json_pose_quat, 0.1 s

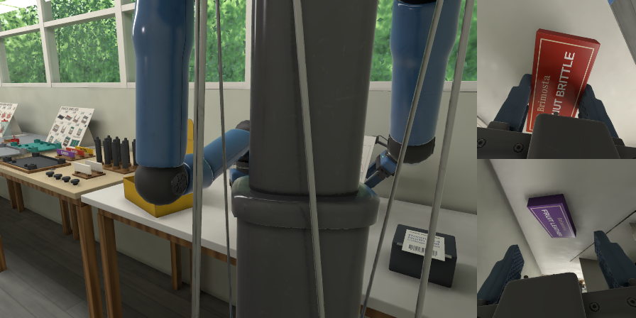R 599 -339 80, 36 51 -78, -93 30 -23, 89. L 319 86 62, 0 0 -100, -27 96 0, 57. Base. Camera -493 55 405, 97 7 -23, 7 -100 1
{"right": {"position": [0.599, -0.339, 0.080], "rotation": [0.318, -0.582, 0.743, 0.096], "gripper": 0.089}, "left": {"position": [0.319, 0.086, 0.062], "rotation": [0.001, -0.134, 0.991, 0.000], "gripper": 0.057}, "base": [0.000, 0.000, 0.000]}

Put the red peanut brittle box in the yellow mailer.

{"right": {"position": [0.600, -0.338, 0.071], "rotation": [0.324, -0.486, 0.798, 0.149]}, "left": {"position": [0.319, 0.086, 0.063], "rotation": [0.002, -0.134, 0.991, -0.001], "gripper": 0.049}}
